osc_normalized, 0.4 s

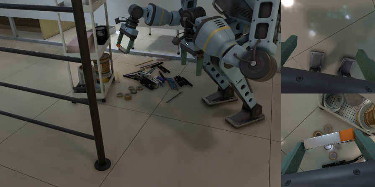R 482 -399 317, 41 -3 -91, 23 -96 14, 91. L 336 99 362, 0 0 -100, 0 -100 0, 110. Camera 866 964 812, -29 -82 -49, -93 35 -4

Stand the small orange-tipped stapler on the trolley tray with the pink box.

[-0.021, -0.044, 0.203, 0.013, -0.221, -0.502, -0.55, 0.000, 0.000, 0.000, 0.000, 0.000, 0.000, -1.00]
